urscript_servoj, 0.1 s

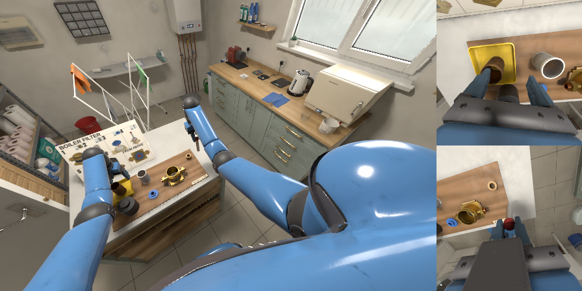R joints -5 48 63 0 -111 0, 682 -162 256, 0 0 -100, 9 -100 0, 25. L joints 9 46 45 0 -90 164, 680 306 134, 1 0 -100, -12 -99 0, 78. Torso joints 832. Base. Camera 101 -31 874, 59 -27 -76, -42 -91 0
servoj([-0.0890, 0.8368, 1.1009, -0.0015, -1.9370, 0.0006]) # right
rq_move(187) # right
servoj([0.1501, 0.7969, 0.7940, 0.0025, -1.5779, 2.8695]) # left
rq_move(44) # left
set_torso([0.832])
set_base([0.000, 0.000, 0.0000])

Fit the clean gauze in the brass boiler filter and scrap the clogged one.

servoj([-0.0897, 0.8373, 1.1022, -0.0016, -1.9383, 0.0012]) # right
rq_move(254) # right
servoj([0.0650, 0.8070, 0.7775, 0.0076, -1.5656, 2.8825]) # left
set_base([0.000, 0.000, 0.0002])
